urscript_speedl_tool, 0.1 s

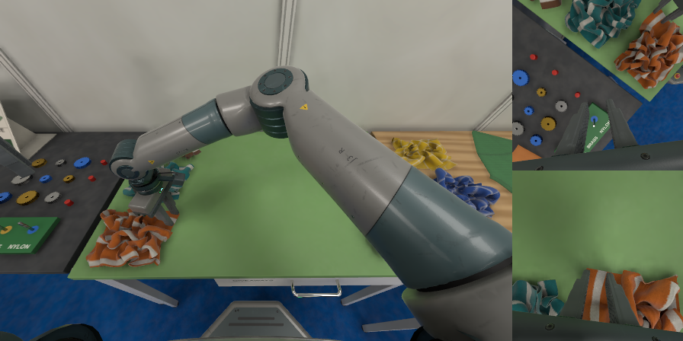R -269 552 294, 0 100 0, -16 0 -99, 28. L -566 340 314, 0 100 0, 72 0 -70, 31. Base. Head 0 48. Camera 1367, 0 75 67, 100 0 0

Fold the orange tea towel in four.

speedl(in_tool([0.000, 0.000, 0.005, 0.00, 0.00, 0.00]), a=5) # right
rq_move(199) # right
speedl(in_tool([0.000, 0.000, 0.000, 0.00, 0.00, 0.00]), a=5) # left
rq_move(193) # left
set_base([0.000, 0.000, 0.00])
set_head([0.00, 0.00])
